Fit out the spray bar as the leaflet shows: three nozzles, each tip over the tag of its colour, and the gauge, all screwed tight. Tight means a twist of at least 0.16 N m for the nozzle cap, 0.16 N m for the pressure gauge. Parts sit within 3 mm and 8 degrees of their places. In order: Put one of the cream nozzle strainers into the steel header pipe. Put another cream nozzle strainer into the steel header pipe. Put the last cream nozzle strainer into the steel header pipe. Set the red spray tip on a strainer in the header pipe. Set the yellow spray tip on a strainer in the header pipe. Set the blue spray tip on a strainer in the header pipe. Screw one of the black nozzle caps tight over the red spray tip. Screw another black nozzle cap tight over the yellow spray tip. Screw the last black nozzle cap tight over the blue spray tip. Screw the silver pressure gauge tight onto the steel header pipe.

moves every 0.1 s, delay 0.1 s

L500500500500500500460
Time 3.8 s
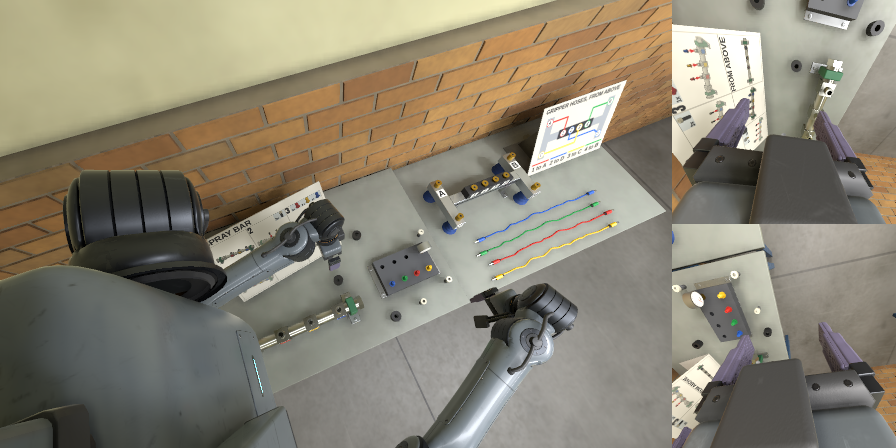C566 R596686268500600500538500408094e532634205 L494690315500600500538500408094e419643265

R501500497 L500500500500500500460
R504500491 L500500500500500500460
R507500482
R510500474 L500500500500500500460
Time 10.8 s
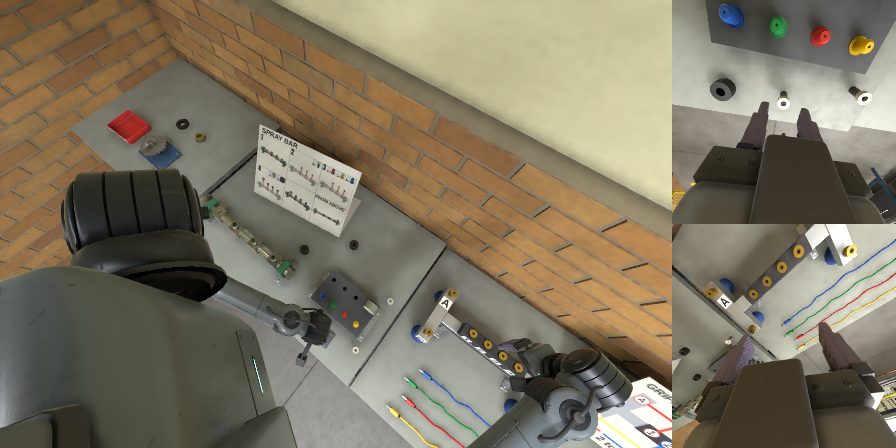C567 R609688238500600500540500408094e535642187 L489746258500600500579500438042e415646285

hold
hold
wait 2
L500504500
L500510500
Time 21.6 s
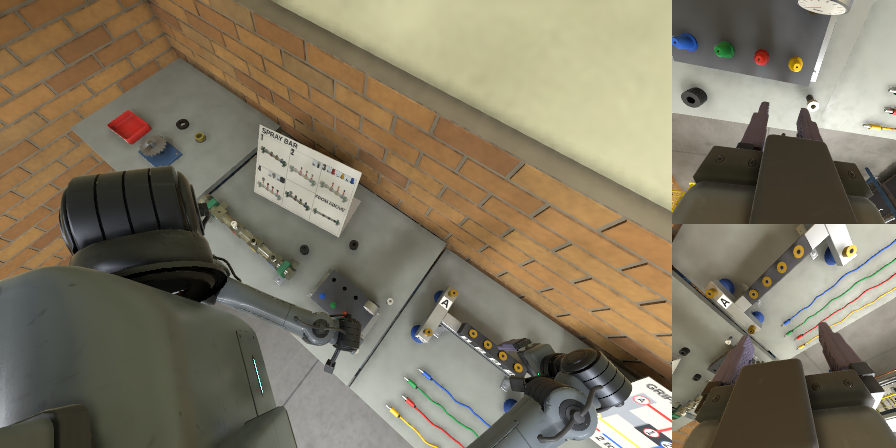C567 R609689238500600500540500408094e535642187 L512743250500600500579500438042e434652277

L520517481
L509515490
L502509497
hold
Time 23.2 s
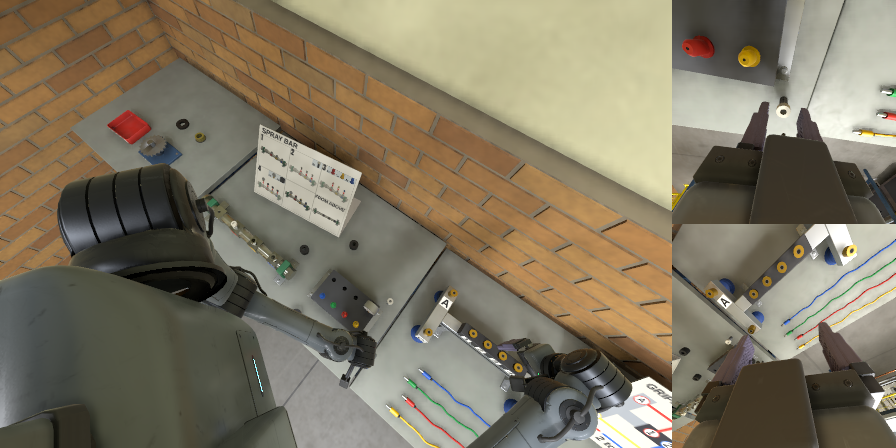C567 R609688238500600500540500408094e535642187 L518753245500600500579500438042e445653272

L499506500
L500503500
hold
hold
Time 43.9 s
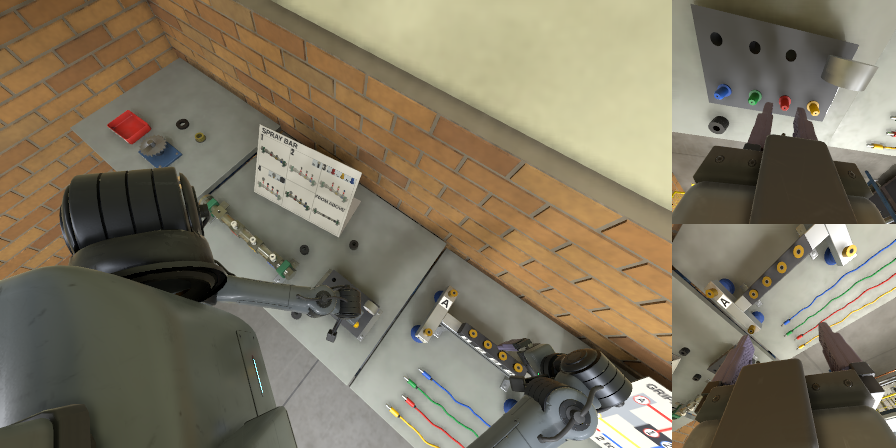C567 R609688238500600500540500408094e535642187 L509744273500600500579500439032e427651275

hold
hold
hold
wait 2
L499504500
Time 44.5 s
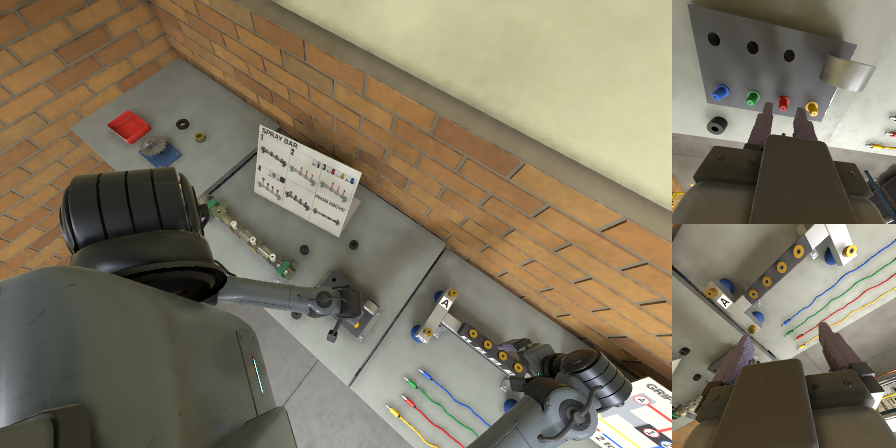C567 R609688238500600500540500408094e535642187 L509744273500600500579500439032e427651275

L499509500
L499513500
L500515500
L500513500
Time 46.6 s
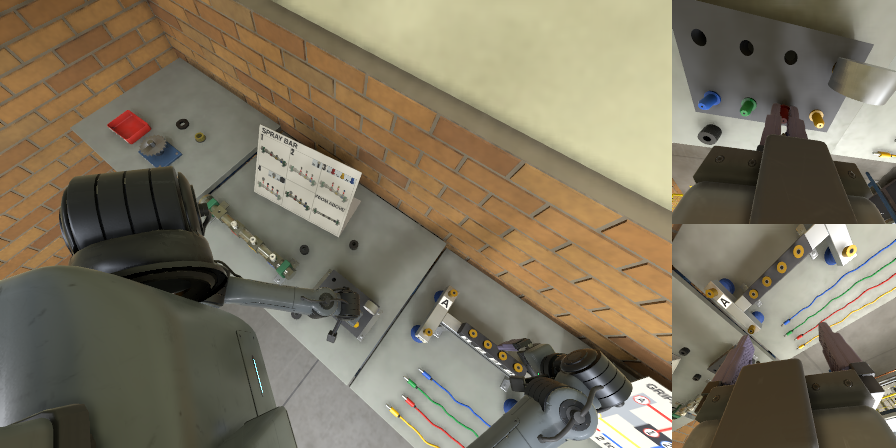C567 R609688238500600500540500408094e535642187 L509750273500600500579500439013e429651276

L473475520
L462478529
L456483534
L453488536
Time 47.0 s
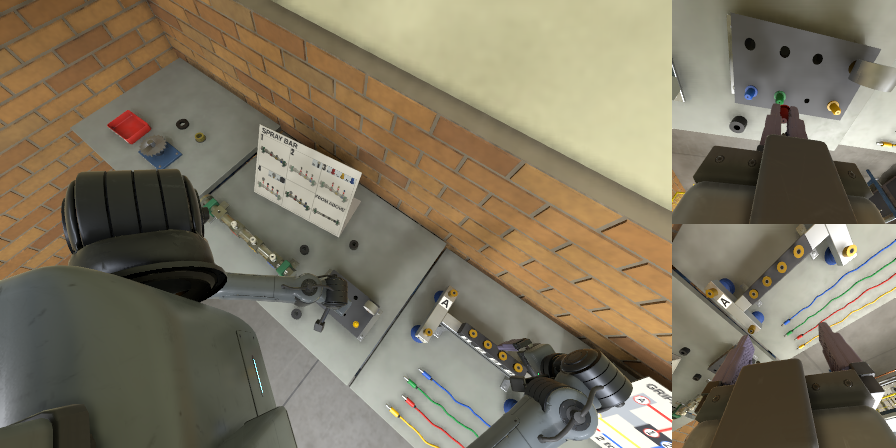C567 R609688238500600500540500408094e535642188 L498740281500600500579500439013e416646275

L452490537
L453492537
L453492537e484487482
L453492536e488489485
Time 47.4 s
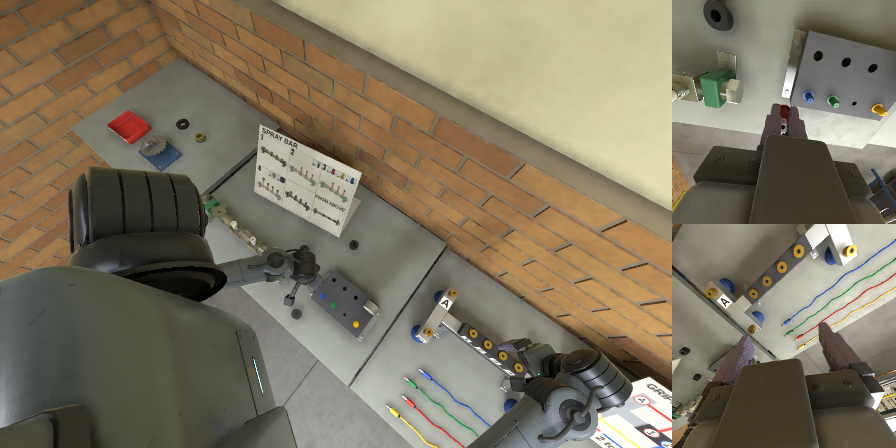C567 R609688238500600500540500408094e535642188 L476735297500600500579500439013e403639265

L453492537
L454492536500500500500
L453492536
L452492536e490495512
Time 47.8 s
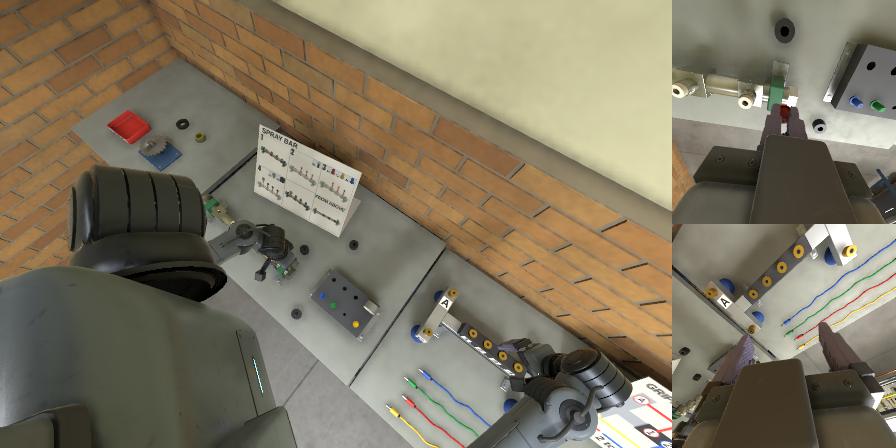C567 R609688238500600500540500408094e535642187 L455731313500600500579500439013e400635260

L453492536
L453492537
L454492536
L453494537
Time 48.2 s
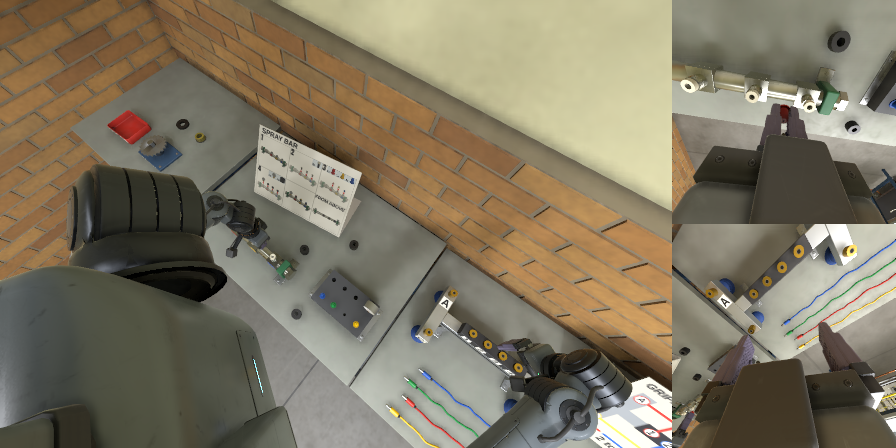C567 R609689238500600500540500408094e535642187 L431727330500600500579500439013e393632269

L453497536
L457502534
L463507529
L475511519
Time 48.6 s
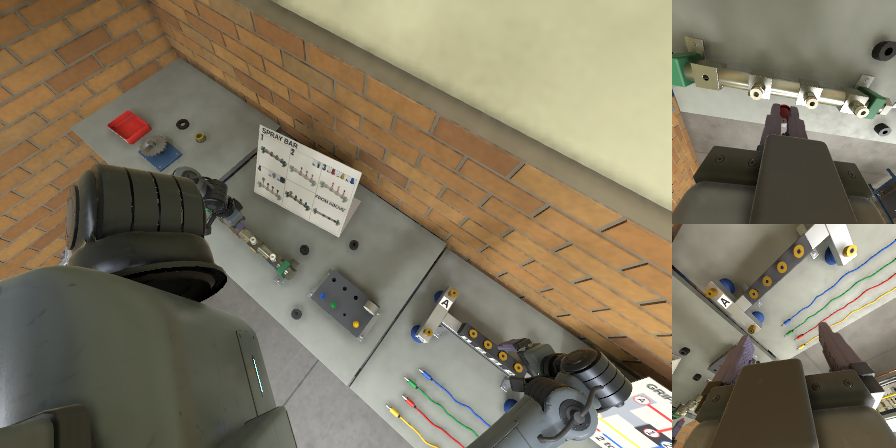C567 R609689238500600500540500408094e535642187 L410727345500600500579499439013e389628281

L487513510
L496510503
hold
hold
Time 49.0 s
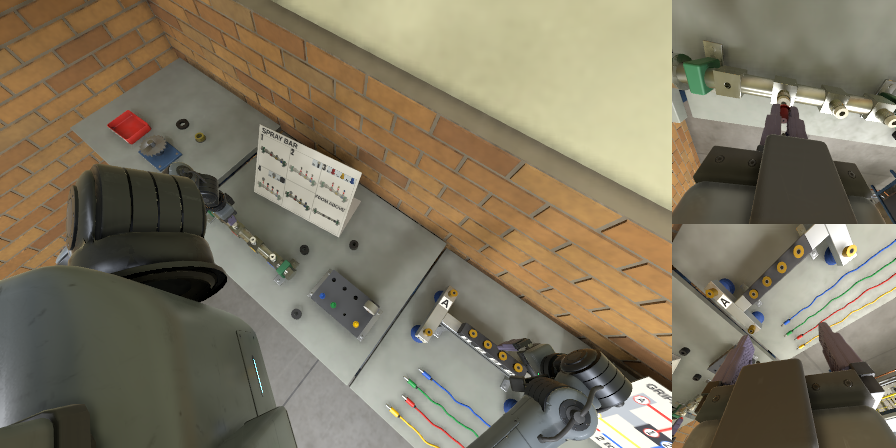C567 R609688238500600500540500408094e535642187 L405731349500600500579500439013e390628284

hold
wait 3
L500501500
L500504500
L501505501
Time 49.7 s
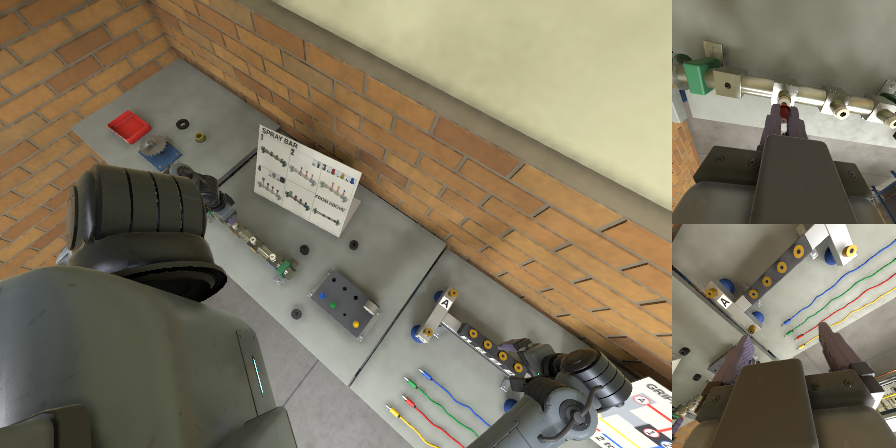C567 R609689238500600500540500408094e535642187 L405732349500600500579500439013e390628284

L501505501
L500505500
L500506500
L500505500
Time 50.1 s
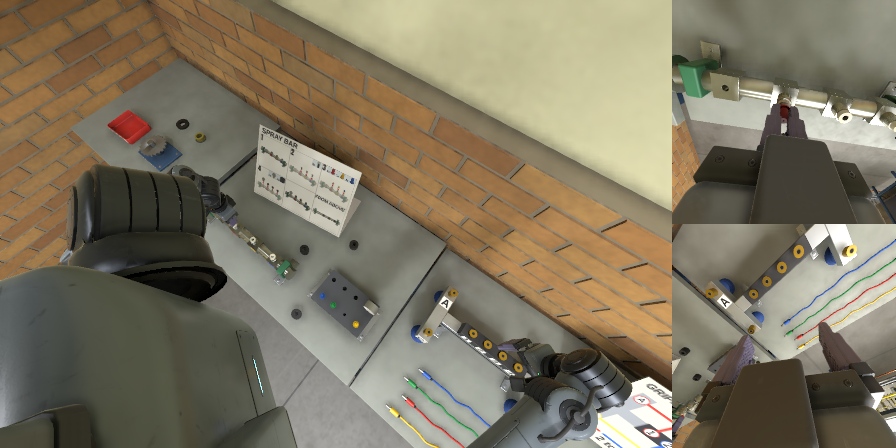C567 R609689238500600500540500408094e535642187 L405734349500600500579500439013e391629284

L501504500
L500502500
hold
hold
L500501500500500500514
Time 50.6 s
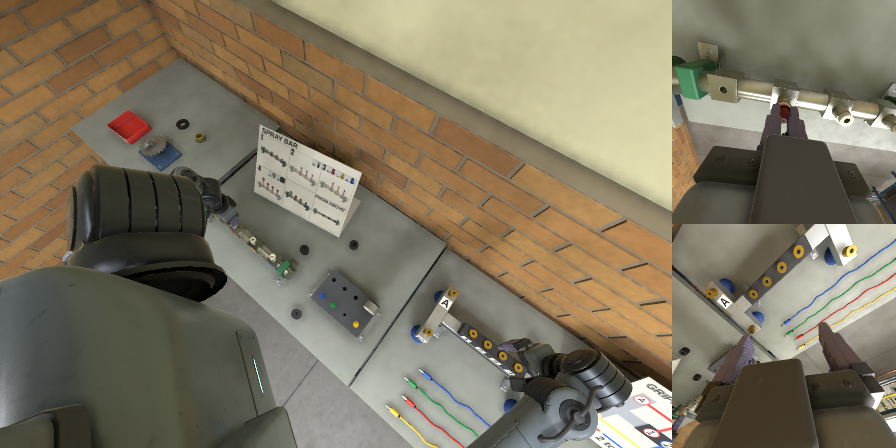C567 R609689238500600500540500408094e535642187 L405735349500600500579500439013e391629285

hold
hold
hold
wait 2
L500495500
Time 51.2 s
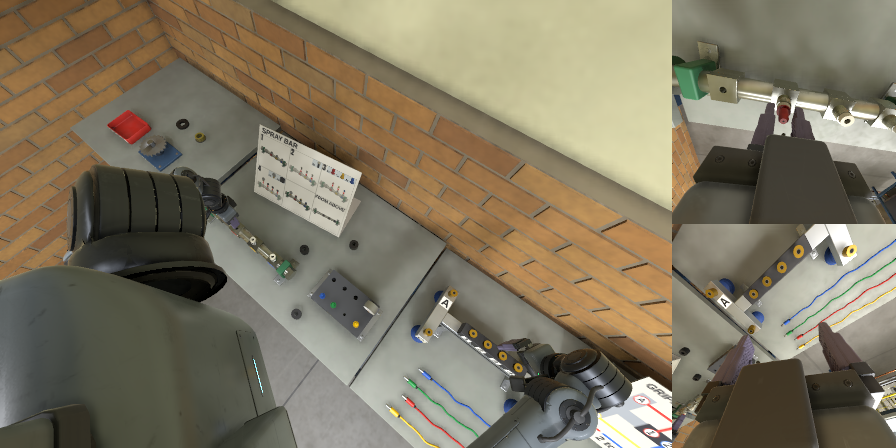C567 R609689238500600500540500408094e535642187 L405736349500600500579500439027e391630285

L500487500
L504479496500500500505
L513475489
L526480480
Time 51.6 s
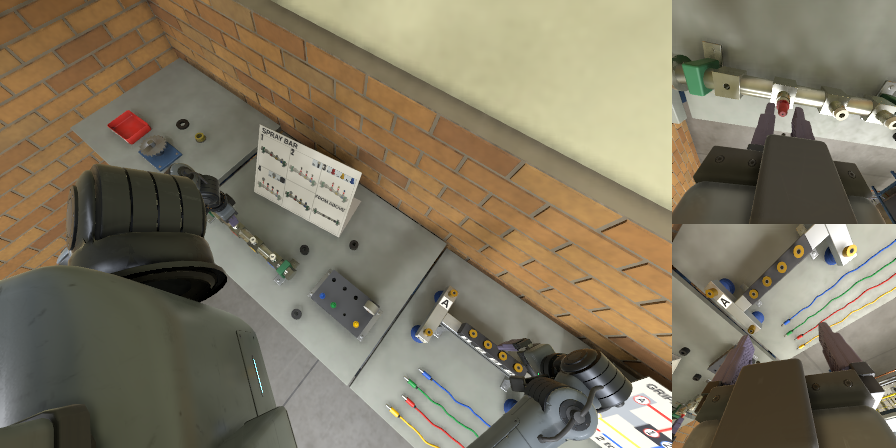C567 R609689238500600500540500408094e535642187 L407729348500600500579500439027e389628281

L539490470
L546498464e511511472
L548503462
L549506463
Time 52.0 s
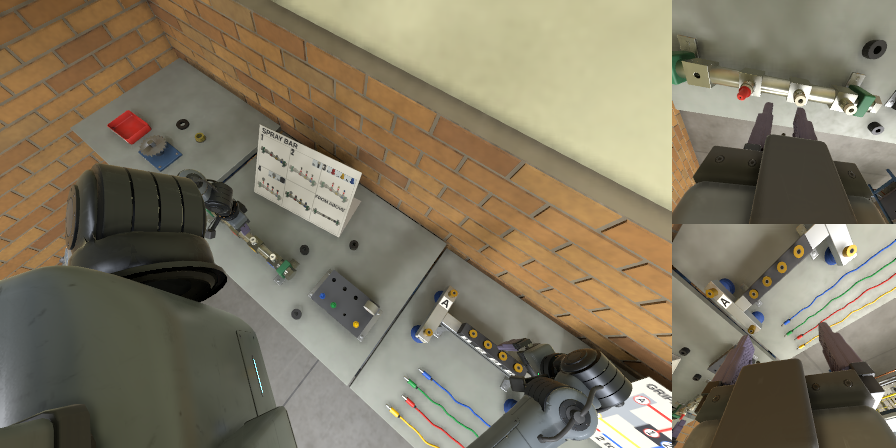C567 R609689238500600500540500408094e535642187 L422725337500600500579500439032e391630272

L548508464
L548509463
L547508463
L547508463
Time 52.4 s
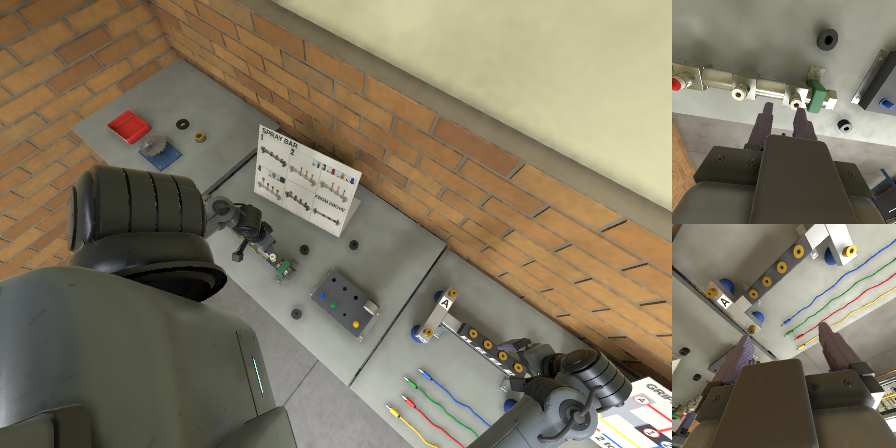C567 R609689238500600500540500408094e535642187 L446728319500600500579500439032e399635261

L547508464
L547508464
L547508463
L547507463
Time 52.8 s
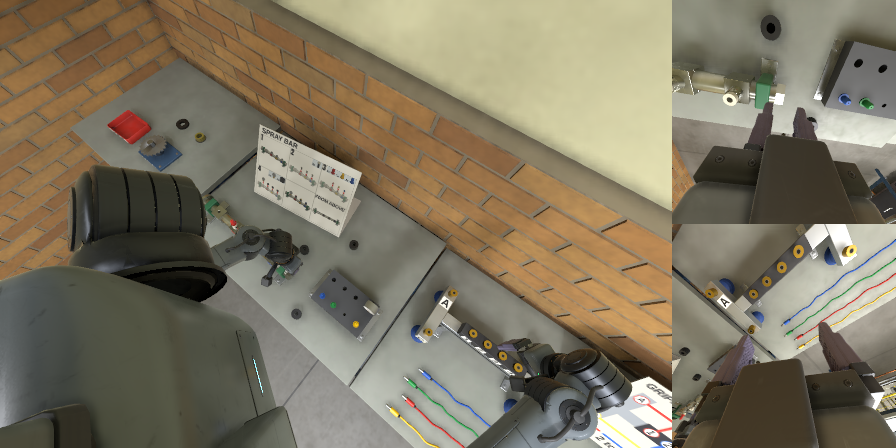C567 R609689238500600500540500408094e535642187 L468732303500600500579500439032e401637262

L547507464
L547508464
L547508463
L548508463
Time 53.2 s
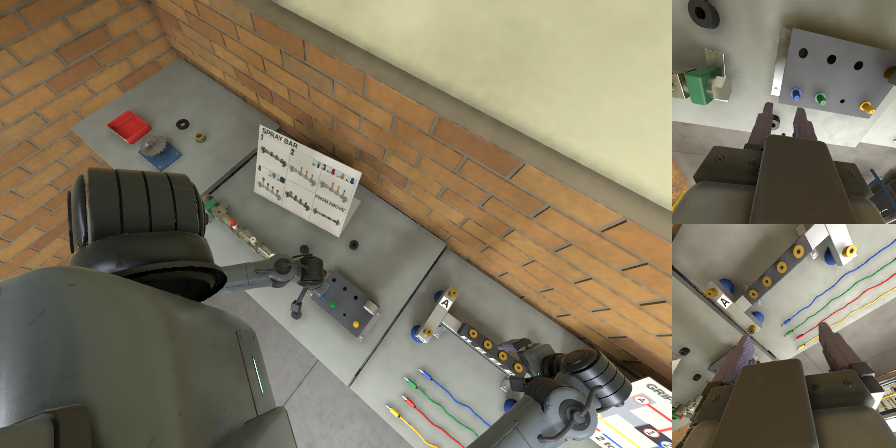C567 R609689238500600500540500408094e535642187 L487735289500600500579500439032e407642270

L548509463
L545510465
L542511467
L533511474
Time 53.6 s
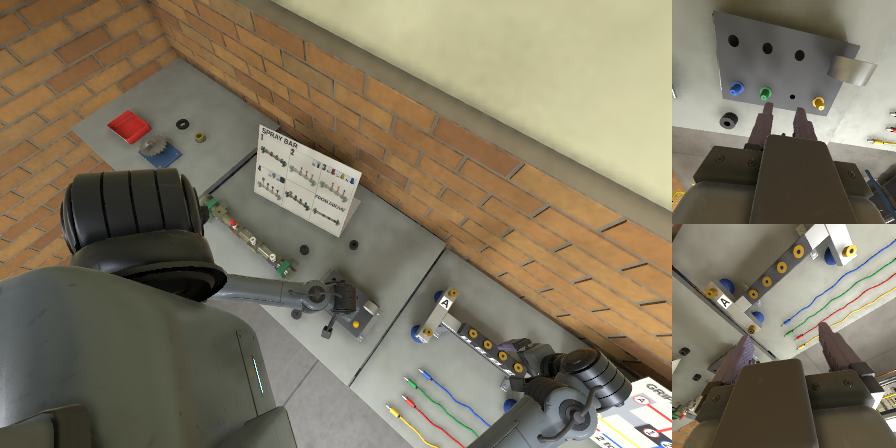C567 R609689238500600500540500408094e535642187 L510740272500600500579500439032e429651276

L522511483e525506500
L511508491e514503501
Le505501499
hold
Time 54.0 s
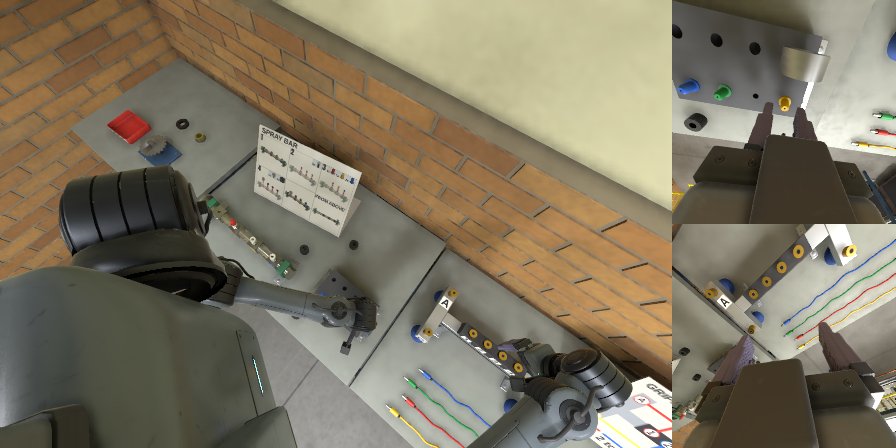C567 R609688238500600500540500408094e535642187 L519744265500600500579500439032e436653277

hold
hold
hold
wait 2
L500505500
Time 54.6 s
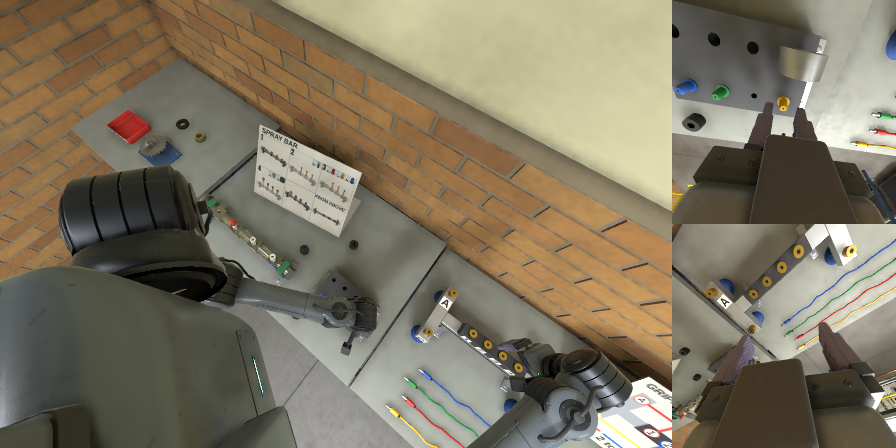C567 R609688238500600500540500408094e535642187 L519744265500600500579500439032e436653276

L499509500
L500513500
L500515499
L500513499
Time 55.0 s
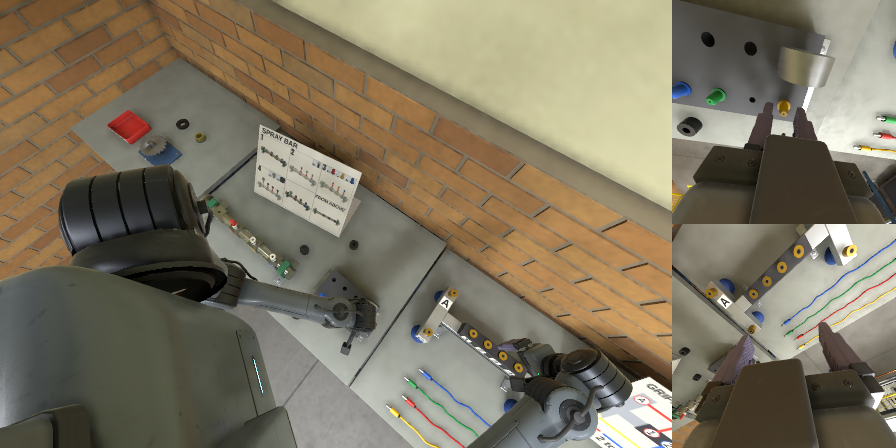C567 R609688238500600500540500408094e535642187 L519748265500600500579500439032e438653276

L500510500
L500505500
L500501500
hold
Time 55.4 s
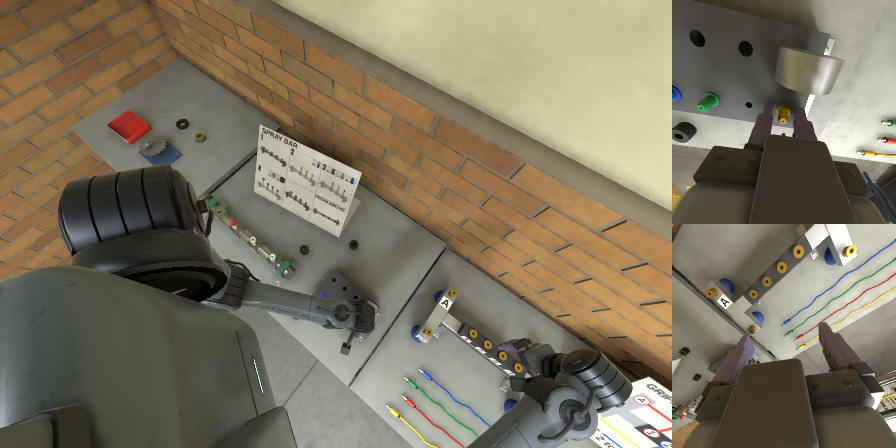C567 R609688238500600500540500408094e535642187 L519752265500600500579500439032e440653275

L500500500500500500476
hold
L500500500
hold
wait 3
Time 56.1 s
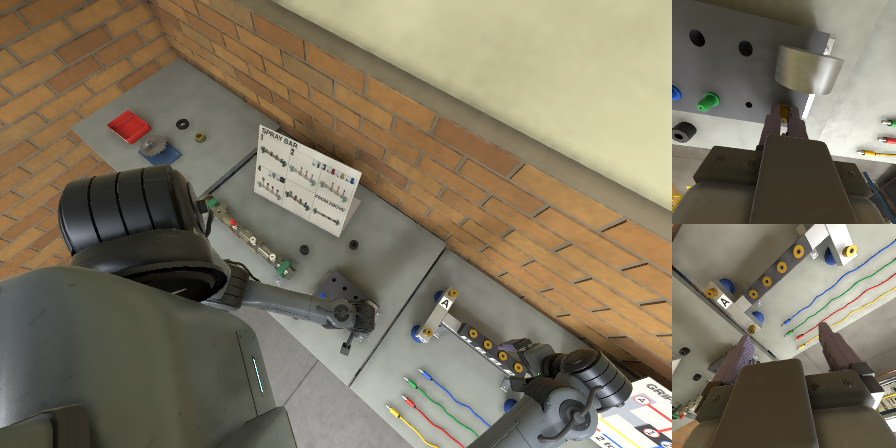C567 R609688238500600500540500408094e535642187 L519752265500600500579500439013e440653275

hold
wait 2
L500491500
L498481502
L488473509
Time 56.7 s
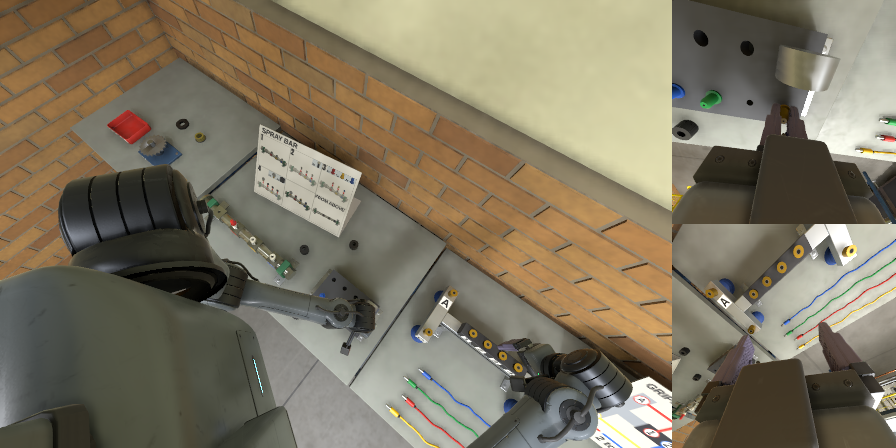C567 R609688238500600500540500408094e535642187 L519749265500600500579500439013e439653275

L477468517
L465472526
L458480532
L453487536
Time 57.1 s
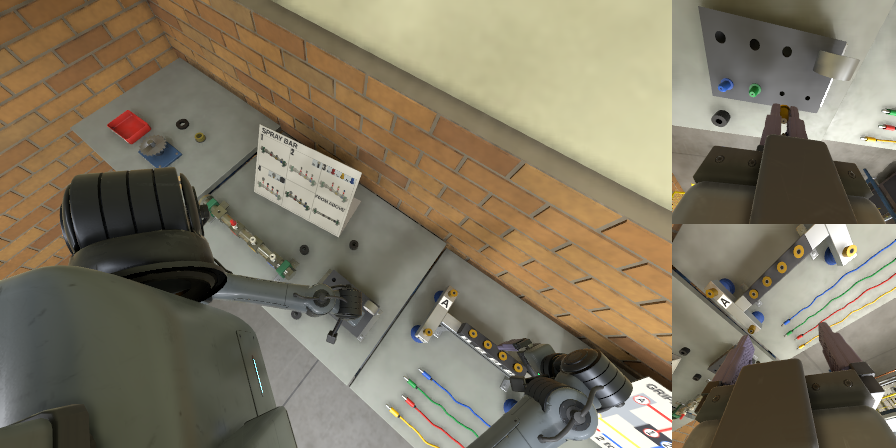C567 R609688238500600500540500408094e535642187 L504736275500600500579499439013e419648276

L452492537
L452494537
L452496537e473482480
L452496537e479484478
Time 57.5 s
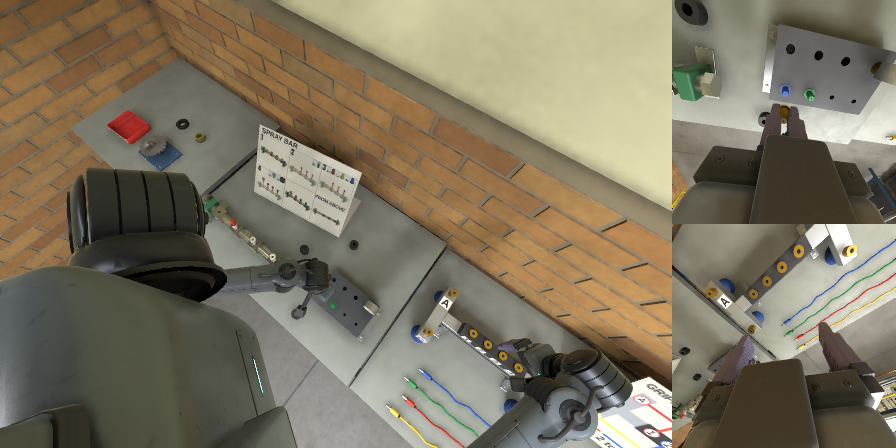C567 R609688238500600500540500408094e535642188 L485733289500600500579499439013e407642269

L452496537
L452496536
L452496537
L452496537
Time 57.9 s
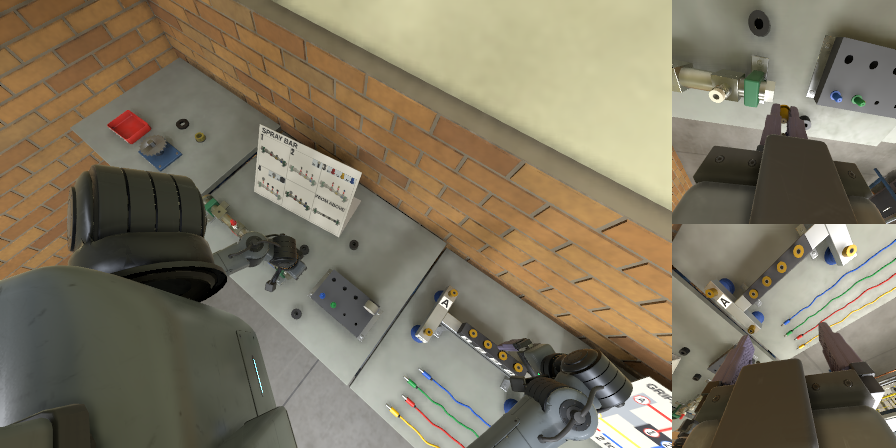C567 R609688238500600500540500408094e535642187 L461730308501600500579499439013e401636257

L452496537e496498505
L452497537e492497515
L453498537e490497519
L456499534
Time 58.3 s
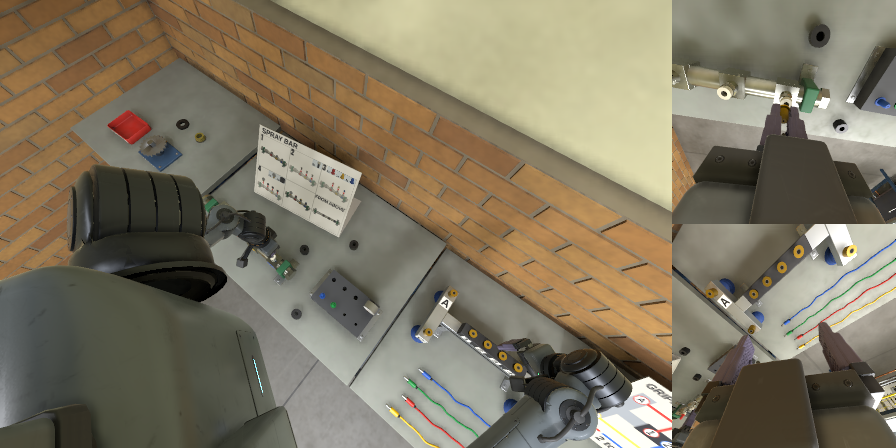C567 R609689238500600500540500408094e535642187 L441729322500600500579500439013e399635260

L460501530
L471505522
L483507513
L493504506
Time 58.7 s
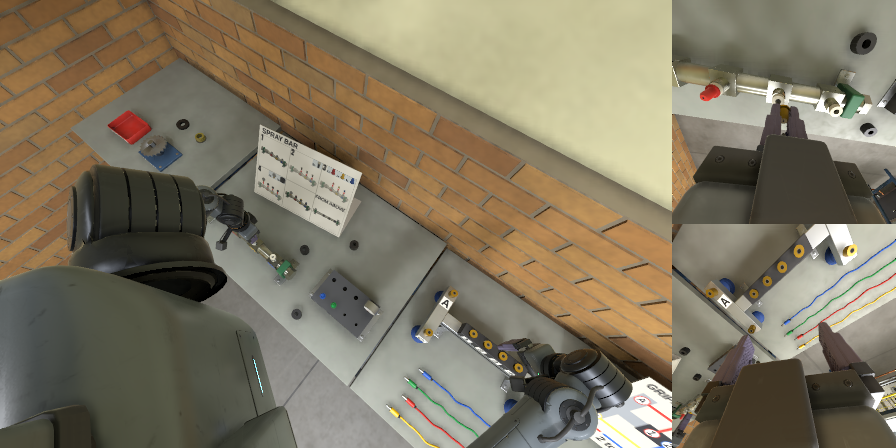C567 R609689238500600500540500408094e535642187 L426731333500600500579499439013e395633268

hold
L500500500
hold
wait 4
L501502500
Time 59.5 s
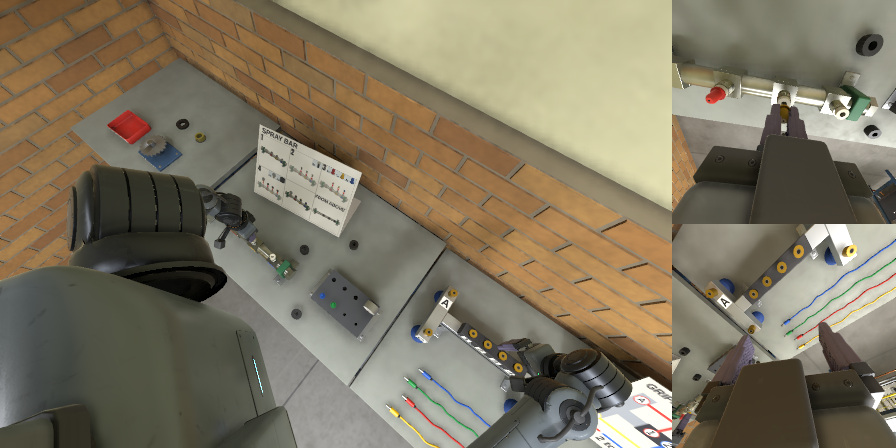C567 R609688238500600500540500408094e535642187 L425731334500600500579500439013e395633269

L501504501
L501505501
L500505501
L500505500
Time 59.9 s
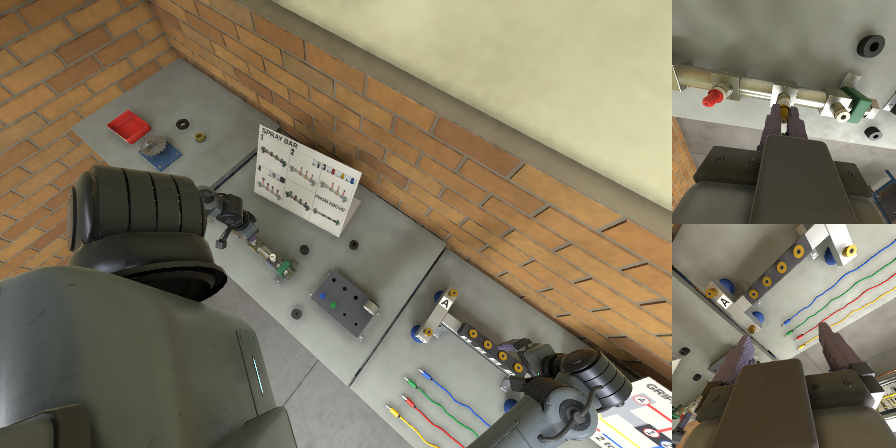C567 R609688238500600500540500408094e535642187 L425733334500600500579500439013e395634270

L500505499
L500505500
L500505500
hold
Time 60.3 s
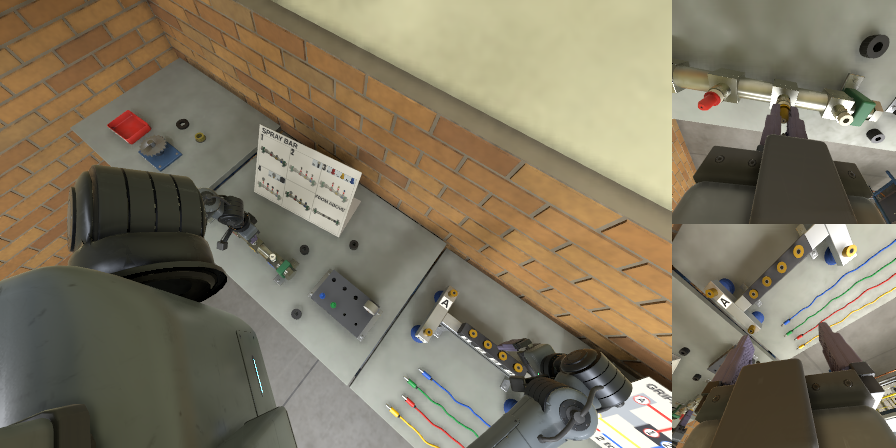C567 R609688238500600500540500408094e535642187 L425735334500600500579500439013e396634270

L500500500
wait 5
L500500500500500500514
hold
hold
hold
hold
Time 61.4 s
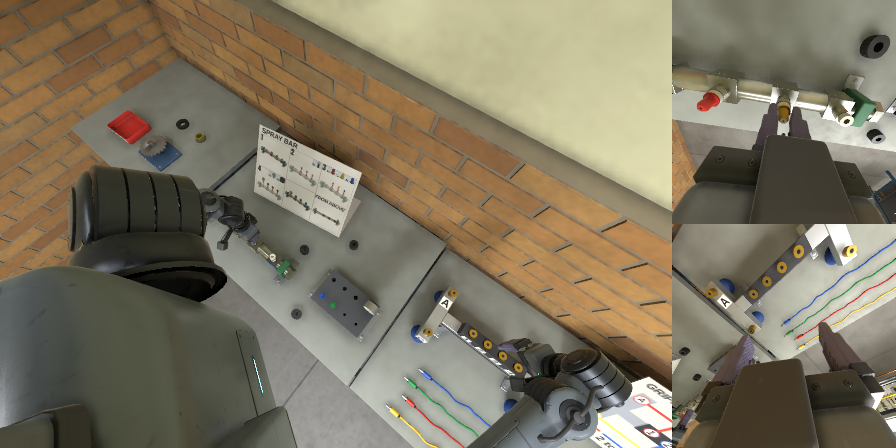C567 R609688238500600500540500408094e535642187 L425735334500600500579500439027e396634270

hold
hold
L499495500
L499487500500500500505
L504481497
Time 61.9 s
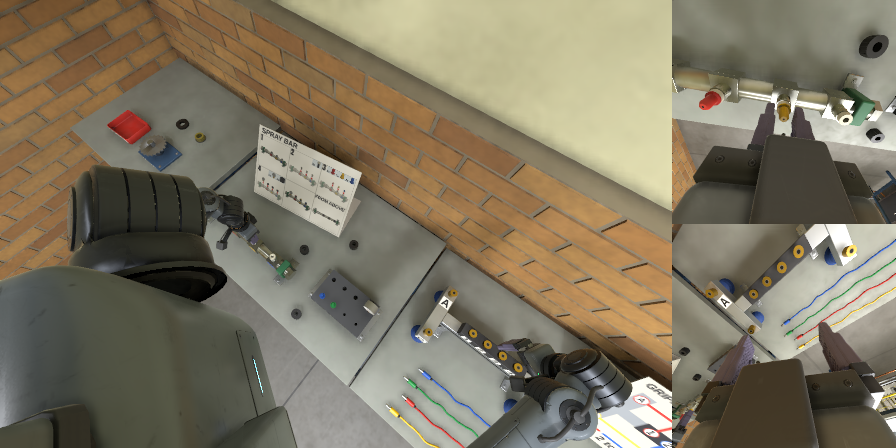C567 R609688238500600500540500408094e535642187 L425734334500600500579500439027e395634270

L512477491
L524482482
L537494473
L544504467500500500500
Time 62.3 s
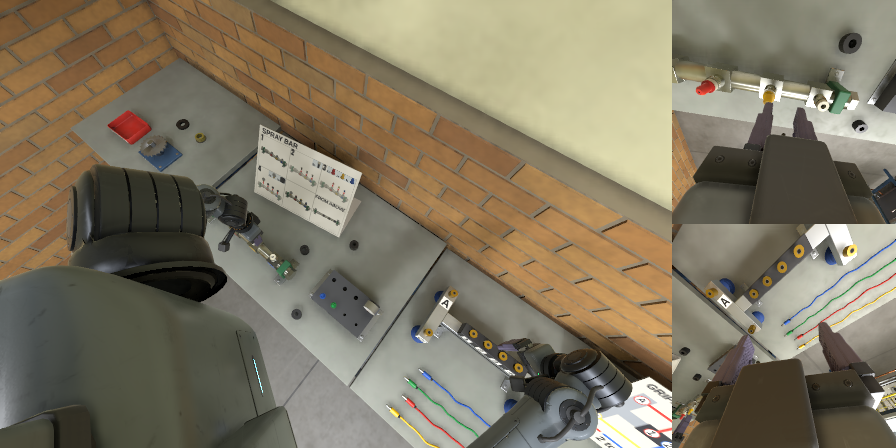C567 R609689238500600500540500408094e535642187 L433726328500600500579500439032e395633266

L545508466
L544511467
L545512468
L545513467
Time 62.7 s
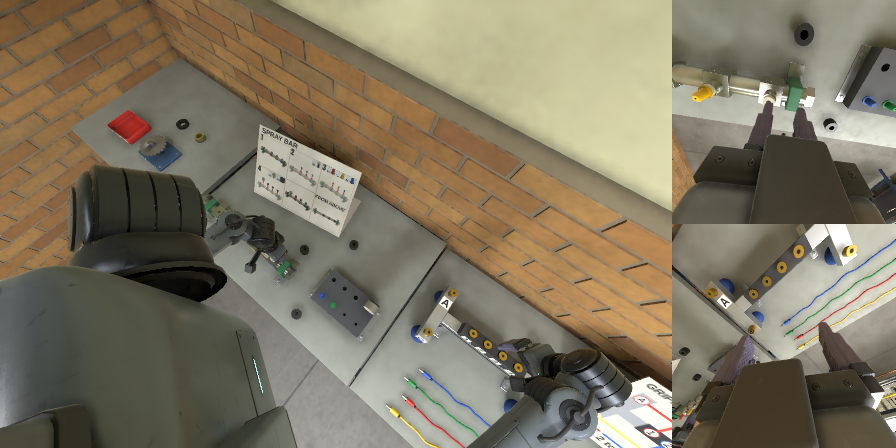C567 R609688238500600500540500408094e535642187 L453730314500600500579500439032e401636258

L544513468
L543514467
L543514468
L540515470
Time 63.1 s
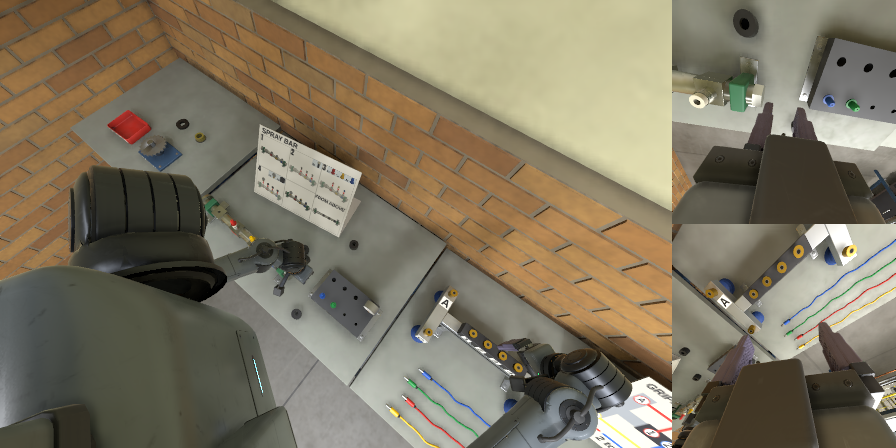C567 R609689238500600500540500408094e535642187 L473736300500600500579500439032e403638262

L537515473
L528514479
L518513487
L508509493
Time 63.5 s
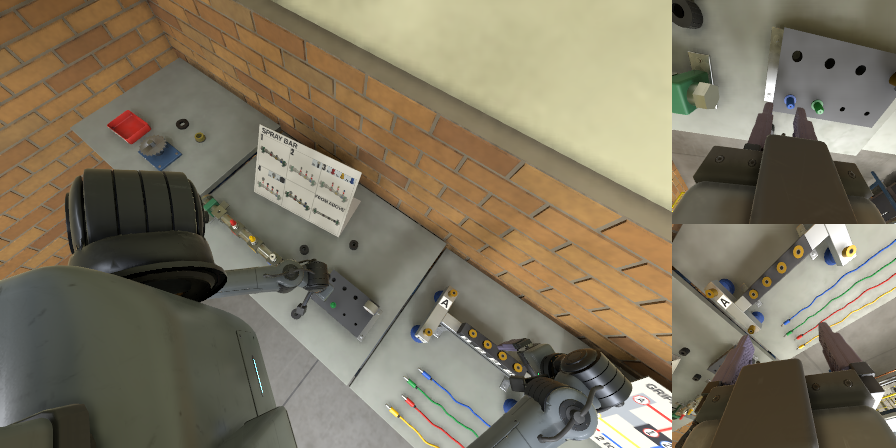C567 R609688238500600500540500408094e535642187 L488742289500600500579500439032e410643270

L503503498
hold
hold
hold
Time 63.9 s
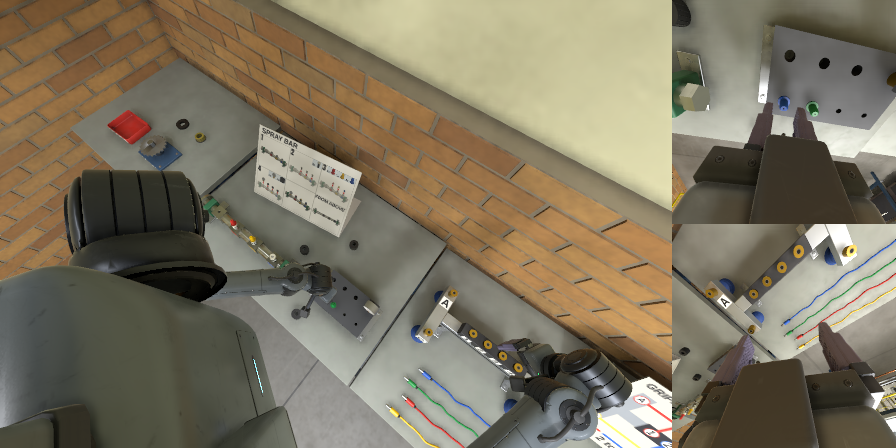C567 R609689238500600500540500408094e535642187 L489744288500600500579500439032e412645271

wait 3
L500504499
L499509499
L499513500
L500514500
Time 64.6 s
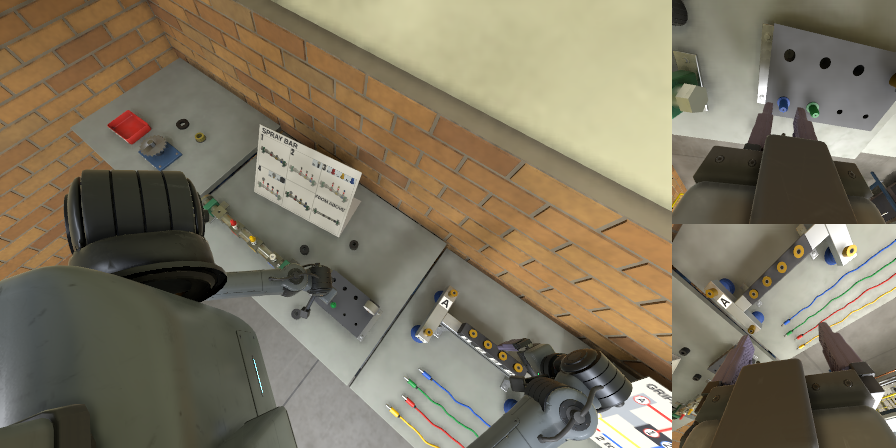C567 R609688238500600500540500408094e535642187 L489747288500600500579500439032e413645272

L500513499
L500510499
L500505500
hold
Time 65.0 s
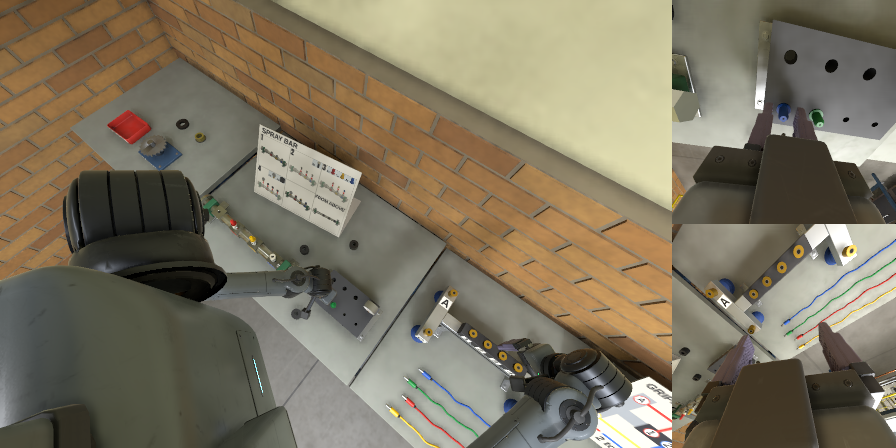C567 R609688238500600500540500408094e535642187 L489751288500600500579500439032e415646272

hold
L500500500500500500475
hold
hold
hold
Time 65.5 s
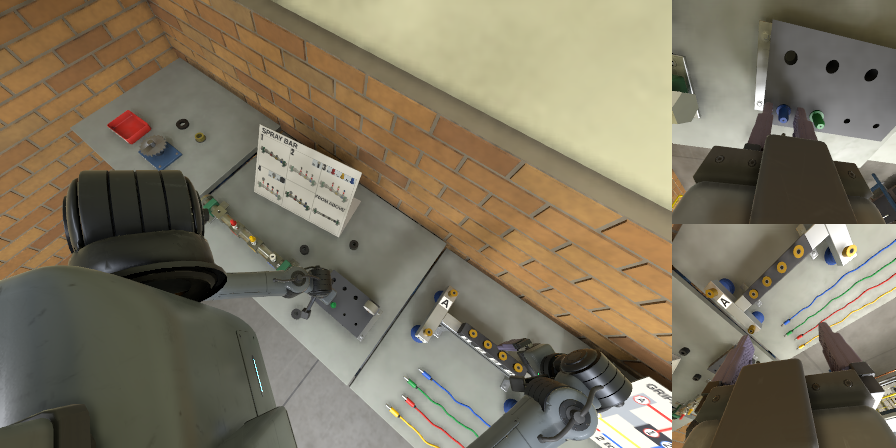C567 R609689238500600500540500408094e535642187 L489752288500600500579500439020e416646272

hold
hold
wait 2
L499493500
L497486502e490496502
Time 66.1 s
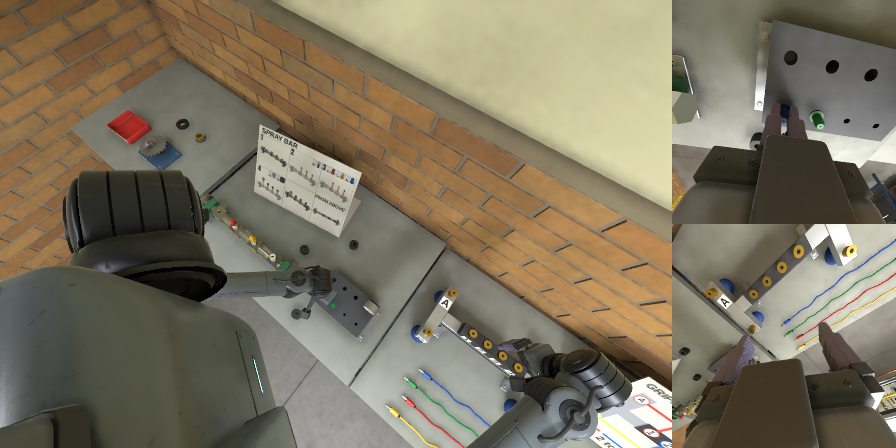C567 R609688238500600500540500408094e535642187 L489752288500600500579500439013e416646272

L486482510
L476480518
L467480523
L462481526
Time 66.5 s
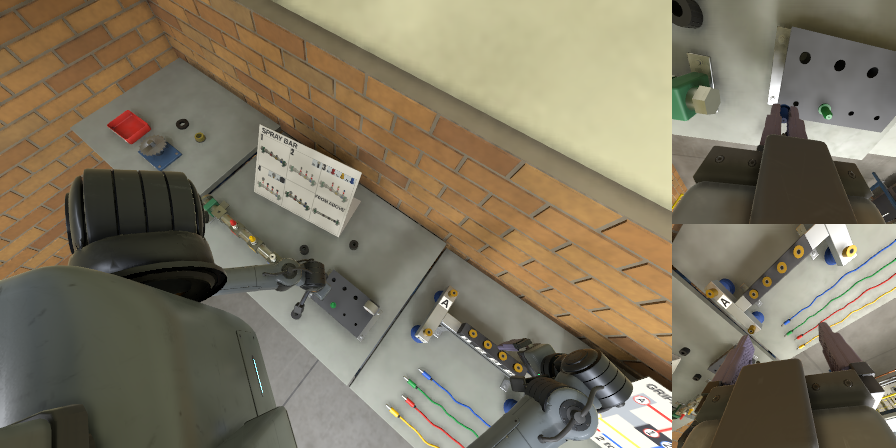C567 R609688238500600500540500408094e535642188 L483744292500600500579500439013e408643271

L459482529
L459483529
L460484529
L460485529e493492492
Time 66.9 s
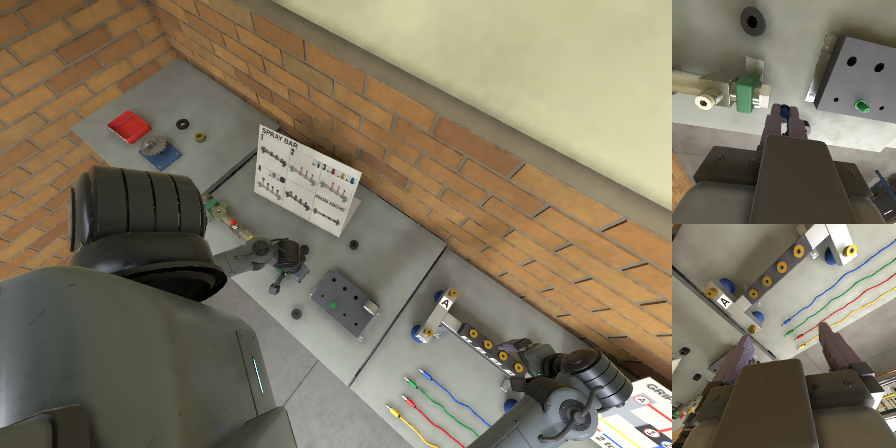C567 R609688238500600500540500408094e535642188 L465736304500600500579500439013e400636263

L462488527
L467492523
L477499516
L486503510
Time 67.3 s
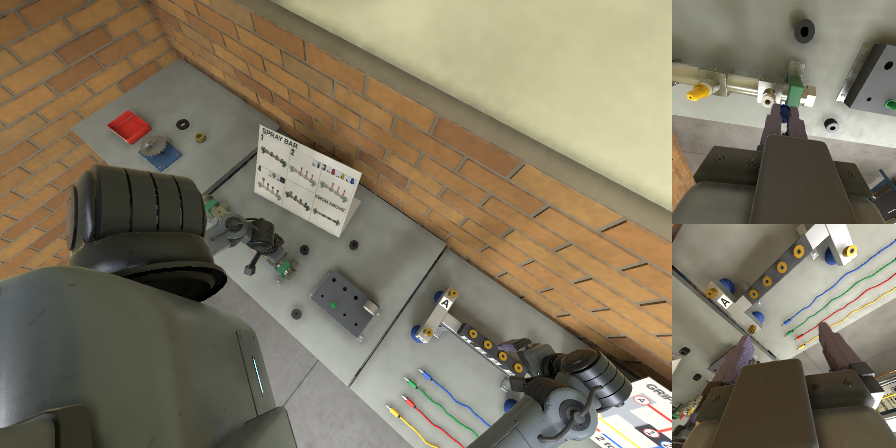C567 R609689238500600500540500408094e535642187 L448730316500600500579500439013e397634261

L494502505
hold
hold
hold
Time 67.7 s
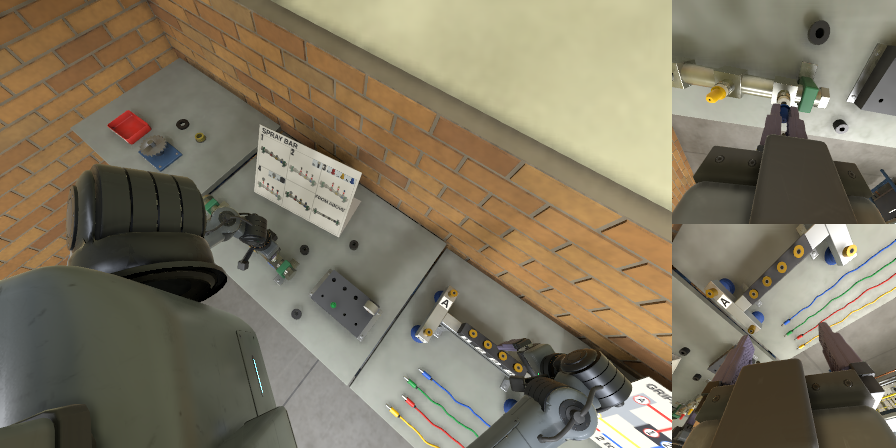C567 R609689238500600500540500408094e535642187 L444731318500600500579500439013e397633262

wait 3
L500502501
L501504501
L501505501
L501505501
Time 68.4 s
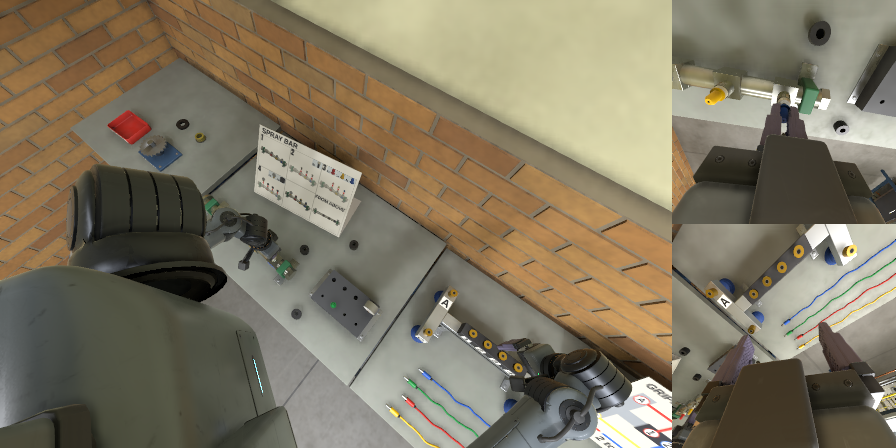C567 R609689238500600500540500408094e535642187 L445733319500600500579500439013e397634263

L500505500
L500506500
L500505500
L501504500
